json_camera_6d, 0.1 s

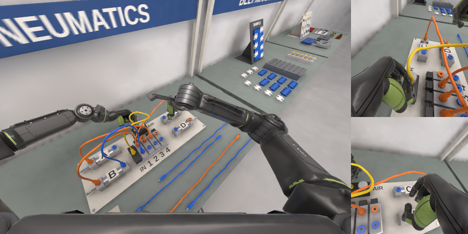R -32 -13 551, -23 64 73, -7 -76 64, 7, tips 17 31 107, 18 63 108, 7 43 74, -10 40 66, -22 39 59. L -214 47 618, 58 70 41, -37 68 -63, 0, tips 18 -37 106, 19 -51 107, 7 -45 62, -10 -43 56, -22 -42 51. Base. Head 0 50. Camera 1443, 0 -64 -77
{"right": {"position": [-0.032, -0.013, 0.551], "rotation": [-0.970, -0.099, -0.220, -0.068, -0.763, 0.643], "gripper": 0.007, "thumb": [0.017, 0.031, 0.107], "index": [0.018, 0.063, 0.108], "middle": [0.007, 0.043, 0.074], "ring": [-0.010, 0.040, 0.066], "little": [-0.022, 0.039, 0.059]}, "left": {"position": [-0.214, 0.047, 0.618], "rotation": [0.723, -0.211, -0.658, -0.374, 0.681, -0.630], "gripper": 0.000, "thumb": [0.018, -0.037, 0.106], "index": [0.019, -0.051, 0.107], "middle": [0.007, -0.045, 0.062], "ring": [-0.010, -0.043, 0.056], "little": [-0.022, -0.042, 0.051]}, "base": [0.000, 0.000, 0.000], "head": [0.001, 0.872]}

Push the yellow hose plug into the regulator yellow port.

{"right": {"position": [-0.032, -0.013, 0.551], "rotation": [-0.971, -0.098, -0.220, -0.068, -0.763, 0.643], "gripper": 0.007, "thumb": [0.017, 0.031, 0.107], "index": [0.018, 0.063, 0.108], "middle": [0.007, 0.044, 0.074], "ring": [-0.010, 0.040, 0.066], "little": [-0.021, 0.039, 0.059]}, "left": {"position": [-0.214, 0.044, 0.613], "rotation": [0.725, -0.210, -0.656, -0.375, 0.678, -0.632], "gripper": 0.000, "thumb": [0.021, -0.062, 0.089], "index": [0.024, -0.029, 0.089], "middle": [0.007, -0.045, 0.062], "ring": [-0.011, -0.043, 0.056], "little": [-0.021, -0.041, 0.051]}, "base": [0.000, 0.000, 0.000], "head": [0.001, 0.872]}
